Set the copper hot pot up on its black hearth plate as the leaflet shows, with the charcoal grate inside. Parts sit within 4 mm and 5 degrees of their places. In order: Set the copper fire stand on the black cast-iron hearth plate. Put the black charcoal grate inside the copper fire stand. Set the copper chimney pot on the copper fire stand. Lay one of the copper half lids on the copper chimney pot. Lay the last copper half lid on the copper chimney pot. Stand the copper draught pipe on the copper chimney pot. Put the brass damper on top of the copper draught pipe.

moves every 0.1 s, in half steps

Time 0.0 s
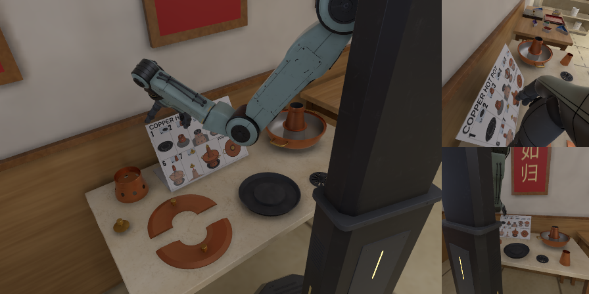C535 R440645507460589522586528543115t519487648i527625649m505626650r484626645e512619446

hold
hold
Ri501500500m501500500r500488501
Ri502500500m502500500r500451492
Ri503500500m502500500r502430465
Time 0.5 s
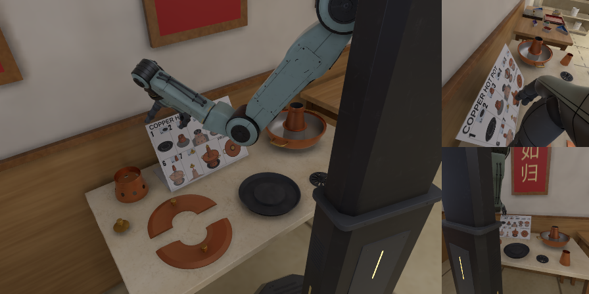C535 R440645507460589522586528543115t519487648i529625649m507626650r483591643e512619446

Rm502500500r503441438
Rr504473445
hold
Rr500500491
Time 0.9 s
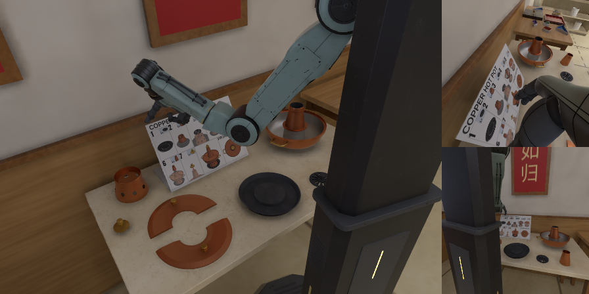C535 R440645507460589522586528543115t519487647i530625649m508626650r487548581e512619446

hold
R488496501500498500500
R468488504502494499500
R451488501503484497500
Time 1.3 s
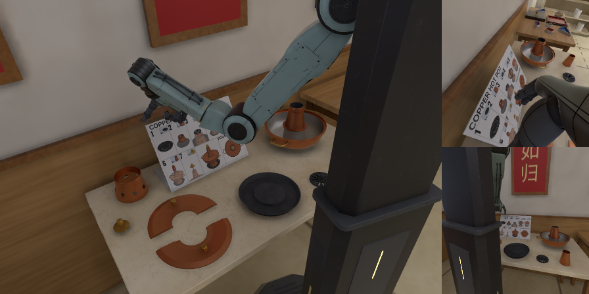C535 R435643508459589521584527546115t519487647i530625649m508626650r487548580e509617447

R442494491503474495500
R442500484505470497500
R444504486507466496500
R447508487507464496500
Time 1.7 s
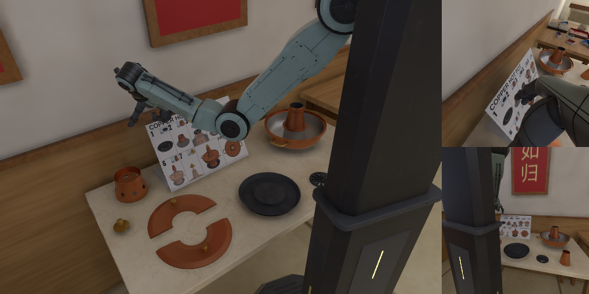C535 R422644505459590515572522566115t519487647i530625649m508626650r487548580e504614446

R447510487506466498500
R447516489506466498500
R448520491508464500500
R452524490508464500500
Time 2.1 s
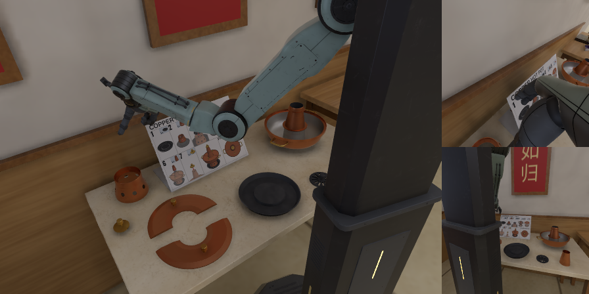C535 R411648502457590508552517584115t519487647i530625649m508626650r487548580e502613444

R454528492508466500500
R457532493508466500500
R459538494508466500500
R464542495507466502500
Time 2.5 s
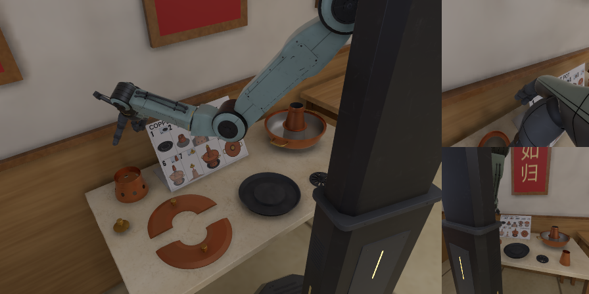C535 R401655501457590502529511595115t519487647i530625649m508626650r487548580e502613444

R468546496507464502500
R475548498507464502500
R479550499507466504500
R482554501507466504500
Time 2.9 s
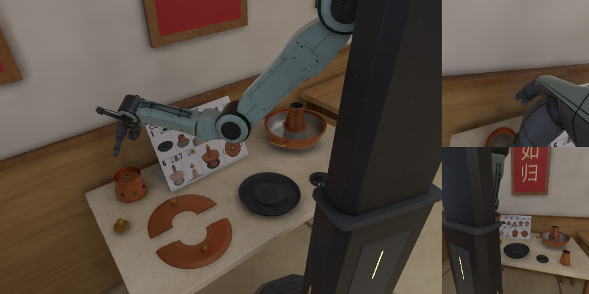C535 R395666500456590495502506600115t519487647i530625649m508626650r487548580e504615444

R485558500507466504500
R490560501507468504500
R494564500507470504500
R496558499505480505500
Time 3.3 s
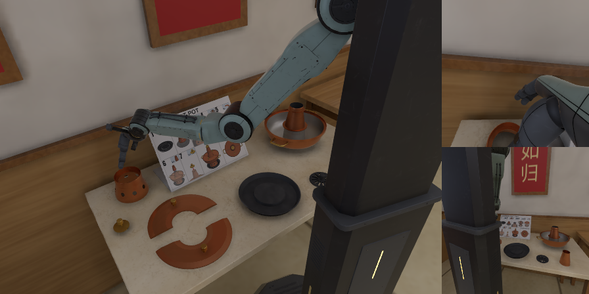C535 R392679500457590490478501598115t519487647i530625649m508626650r487548580e507616446

R500550500501490504500
R502532501
R502514501
hold
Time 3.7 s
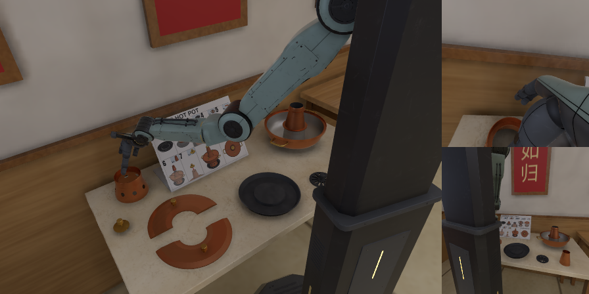C535 R392685500456589489476500597115t519487647i530625649m508626650r487548580e506615447

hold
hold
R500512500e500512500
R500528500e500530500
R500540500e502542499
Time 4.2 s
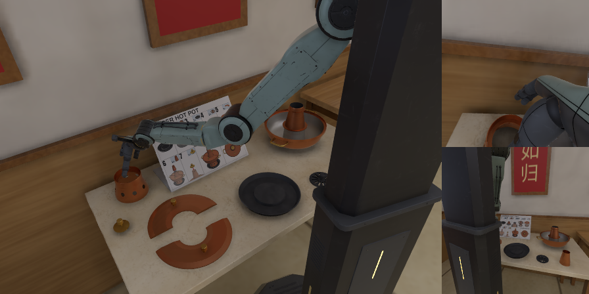C535 R392689500456589489476500597115t519487647i530625649m508626650r487548580e506618447

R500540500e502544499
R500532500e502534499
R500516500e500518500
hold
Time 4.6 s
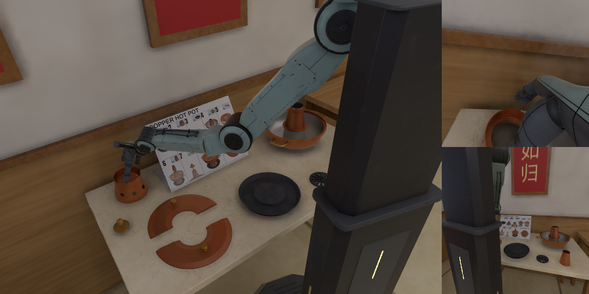C535 R392695500456589489476500597115t519487647i530625649m508626650r487548580e506626447

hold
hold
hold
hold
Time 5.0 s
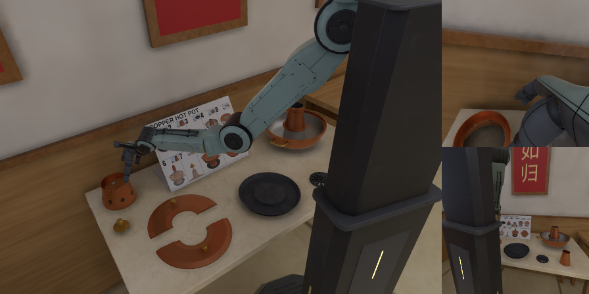C535 R392695500456589489476500597115t519487647i530625649m508626650r487548580e506625447

R491486490
R477474477
R462480465
R454498459
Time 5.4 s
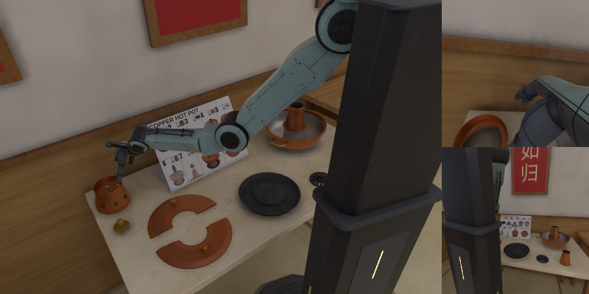C535 R386692494456589489476500597115t519487647i530625649m508626650r487548580e503623446

R463514469
R481524482
R494518493
hold
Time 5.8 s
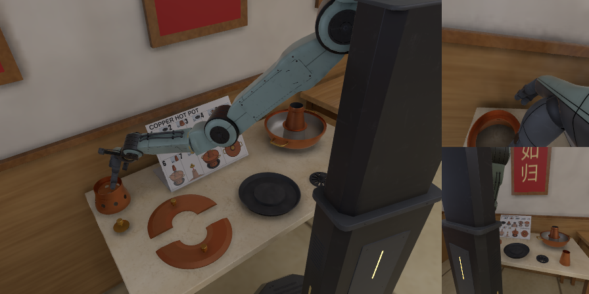C535 R382695491456589489476500597115t519487647i530625649m508626650r487548580e496618445

hold
hold
R501480496
R501456487
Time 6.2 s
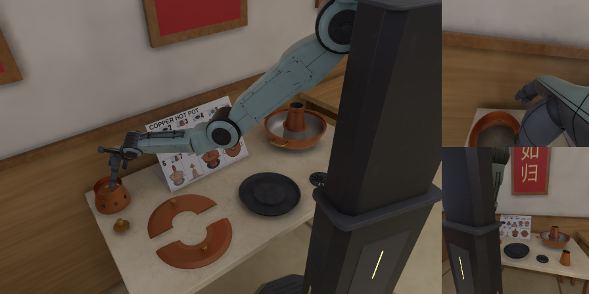C535 R382692490456589489476500597115t519487647i530625649m508626650r487548580e497619444

R504442468502500499500
R507438448
R508452430500502500500
R508472413
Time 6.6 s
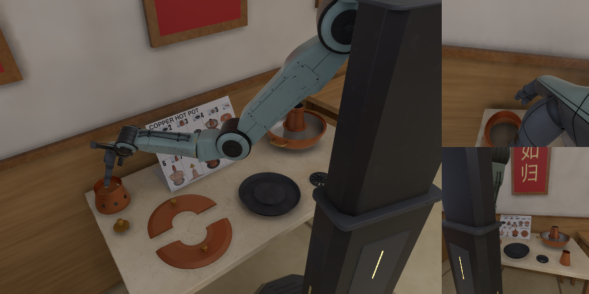C535 R383680477455589490477500597115t519487647i530625649m508626650r487548580e503625438

R509502409500502500500
R507528411
R507550426
R504560447
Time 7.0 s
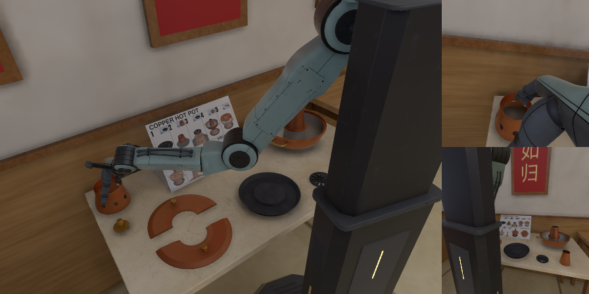C535 R385687459455589491478499598115t519487647i530625649m508626650r487548580e506628430

R504556468
R503542487
R501524496
hold
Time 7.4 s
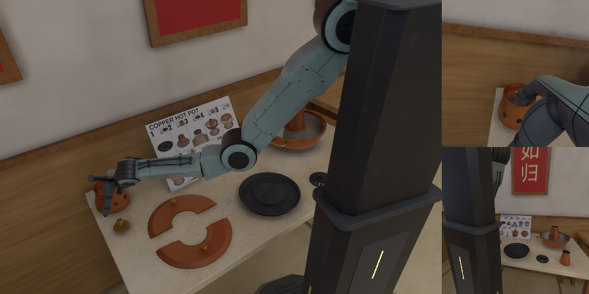C535 R385695456455589490478499598115t519487647i530625649m508626650r487548580e505628428

hold
hold
hold
B507500500
B520500500
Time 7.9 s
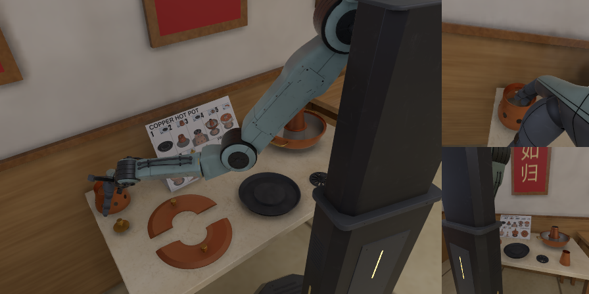C535 R385695457455589491478499598115t519487647i530625649m508626650r487548580e505628429

R499502504 B533500500
B542500500
R498504507498500501500 B547500500
B545500499
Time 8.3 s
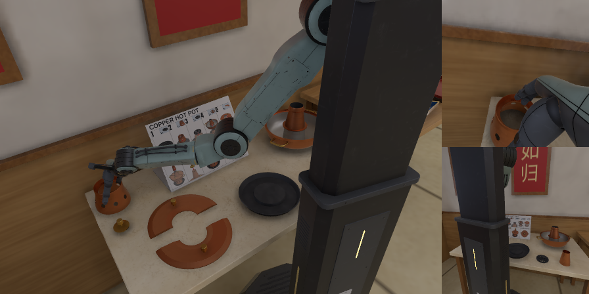C535 R379695474455589490478500598115t519487647i530625649m508626650r487548580e499628446

B538500499
B526500500
B512500500
hold
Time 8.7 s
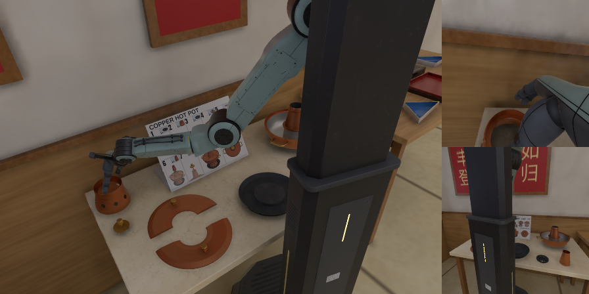C535 R376696486455589490478500598115t519487647i530625649m508626650r487548580e496628457

hold
hold
hold
hold
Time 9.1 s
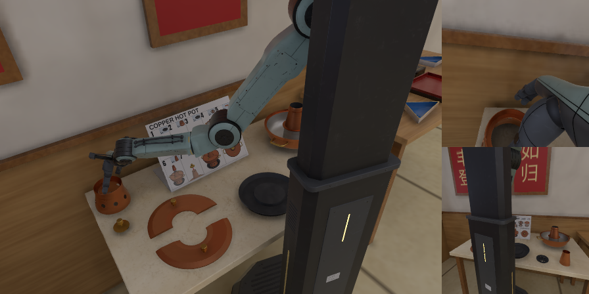C535 R376695485455589490478500598115t519487647i530625649m508626650r487548580e496628457

hold
hold
R501514496
R501530496
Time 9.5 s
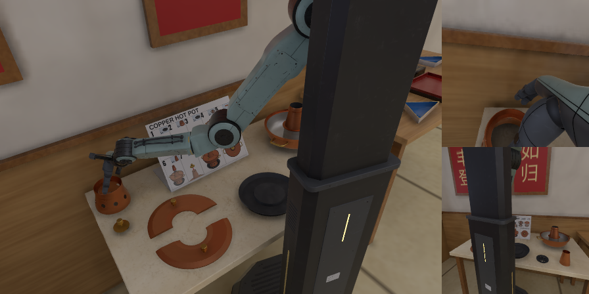C535 R376697485455589490478500598115t519487647i530625649m508626650r487548580e496627457

R501536498
R499532498
R502524499500502500500
R502516499
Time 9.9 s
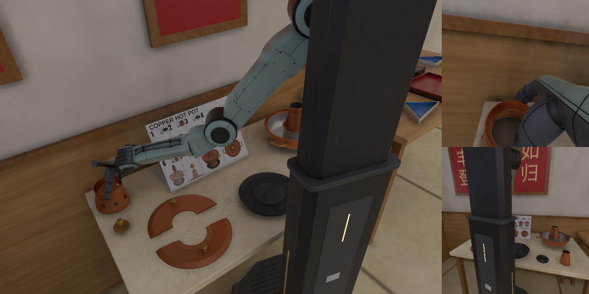C535 R376704485455589490479500598115t519487647i530625649m508626650r487548580e493625457

R500508500
hold
hold
Rt500502501i500496501m500498500
